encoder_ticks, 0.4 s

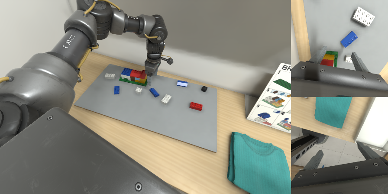R joints 160 65 -135 142 -84 32 121, 312 -409 284, 0 0 -100, 61 -79 0, 110. L joints 100 29 -117 78 -71 13 -124, 604 297 96, 0 0 -100, -99 -12 0, 79. Torso joints 736. Base. Head 32 51. Camera 114 40 606, 53 33 -78, 53 -85 0
3869,2785,515,3669,1097,2415,3422,110,3190,2376,716,2934,1246,2199,640,79,736,0,0,2048,2412,2629

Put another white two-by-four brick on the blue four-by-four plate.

3869,2784,515,3669,1097,2415,3422,110,3156,2298,754,3026,1253,2142,732,79,736,0,0,2048,2412,2629
